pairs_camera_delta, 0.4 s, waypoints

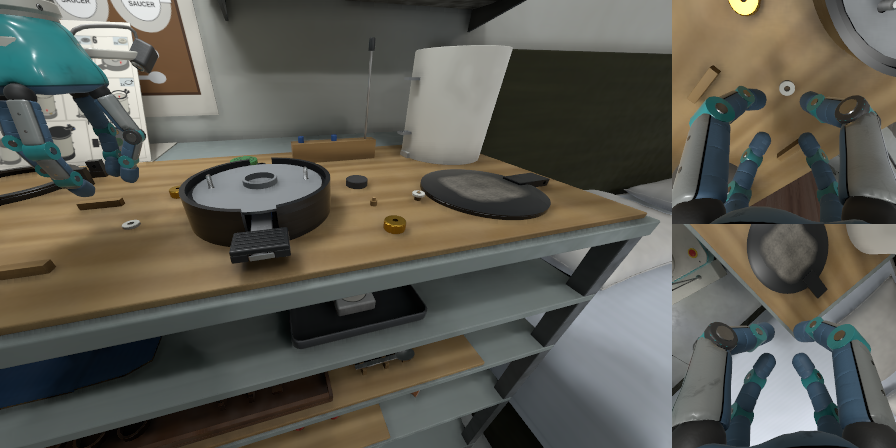R 268 -237 160, -1 72 69, 94 -23 25, 26, tips 0 -20 123, 20 0 124, 0 20 123, -20 0 123. L -255 -55 255, 0 85 53, 97 -13 21, 39, tips 0 26 125, 28 0 126, 0 -26 125, -28 0 125. Base. Head 0 32. Camera 165, 0 -85 -52

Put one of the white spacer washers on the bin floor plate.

R: grip=-1 thumb thumb_x=+0 thumb_y=+0 thumb_z=+0 index index_x=+0 index_y=+0 index_z=+0 middle middle_x=+0 middle_y=+0 middle_z=+0 ring ring_x=+0 ring_y=+0 ring_z=+0 | L: position x=+0 y=+0 z=+0 grip=+87 thumb thumb_x=+0 thumb_y=+45 thumb_z=-2 index index_x=+66 index_y=+0 index_z=-15 middle middle_x=+0 middle_y=-46 middle_z=-2 ring ring_x=-62 ring_y=+0 ring_z=-12 | base forward=+0 left=+0 turn_left=+0.0
